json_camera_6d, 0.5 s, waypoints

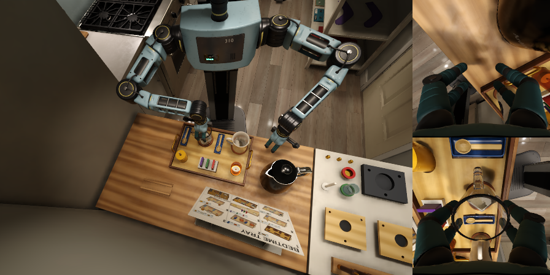R -13 -29 1017, 9 39 92, 25 -90 36, 72, tips 19 -45 131, 19 43 132, -19 43 132, -19 -45 131. L 344 36 965, 3 44 90, -73 62 -29, 47, tips 19 32 130, 19 -31 131, -19 -31 131, -19 31 131. Base. Camera 1035, -9 -39 -92
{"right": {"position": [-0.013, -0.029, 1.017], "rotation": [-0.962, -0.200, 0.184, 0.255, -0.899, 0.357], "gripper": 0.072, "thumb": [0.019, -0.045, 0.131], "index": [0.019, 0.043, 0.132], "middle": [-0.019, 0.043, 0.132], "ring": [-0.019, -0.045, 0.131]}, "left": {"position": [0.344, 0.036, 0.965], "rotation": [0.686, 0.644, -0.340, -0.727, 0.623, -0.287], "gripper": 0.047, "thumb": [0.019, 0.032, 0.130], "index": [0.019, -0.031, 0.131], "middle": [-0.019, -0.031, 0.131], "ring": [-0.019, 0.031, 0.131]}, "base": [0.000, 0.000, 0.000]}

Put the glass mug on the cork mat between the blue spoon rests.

{"right": {"position": [-0.013, -0.028, 1.021], "rotation": [-0.961, -0.209, 0.182, 0.263, -0.894, 0.363], "gripper": 0.073, "thumb": [0.019, -0.047, 0.131], "index": [0.019, 0.046, 0.132], "middle": [-0.019, 0.046, 0.132], "ring": [-0.019, -0.048, 0.131]}, "left": {"position": [0.343, 0.036, 0.965], "rotation": [0.686, 0.643, -0.340, -0.727, 0.623, -0.289], "gripper": 0.047, "thumb": [0.019, 0.031, 0.130], "index": [0.019, -0.032, 0.131], "middle": [-0.019, -0.031, 0.131], "ring": [-0.019, 0.031, 0.131]}, "base": [0.000, 0.000, 0.000]}
